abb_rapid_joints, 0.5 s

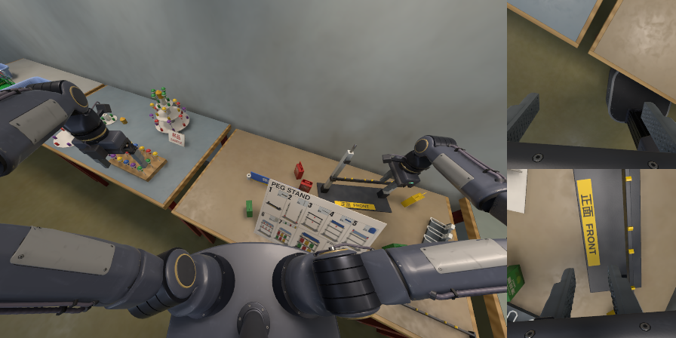R joints -99 -44 -113 83 -59 75 -91, 400 -544 227, 1 2 -100, 99 -13 1, 34. L joints 18 3 -2 93 -19 78 -17, 370 411 402, 0 0 -100, 0 -100 0, 110. Torso joints 567. Base. Head 0 54. Camera 45 -1 831, 58 0 -81, 0 -100 0
T_ROB_R: MoveAbsJ [-99.0,-43.8,-113.2,82.8,-59.2,75.2,-91.5], vmax, fine, tool0;
T_ROB_R: g_MoveTo 34.2;
T_ROB_L: MoveAbsJ [18.1,3.1,-2.1,93.0,-19.1,77.5,-17.0], vmax, fine, tool0;
T_ROB_L: g_MoveTo 110.0;
Set_torso [566.9];
Set_base [0.0,0.0,0.0];
Set_head [0.1,54.4];

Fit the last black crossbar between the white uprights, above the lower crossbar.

T_ROB_R: MoveAbsJ [-68.7,-36.7,-101.2,93.0,-48.9,72.2,-103.7], vmax, fine, tool0;
T_ROB_L: MoveAbsJ [18.0,3.2,-2.0,92.8,-19.1,77.6,-17.0], vmax, fine, tool0;
Set_base [0.0,-0.1,0.0];
Set_head [0.2,54.4];
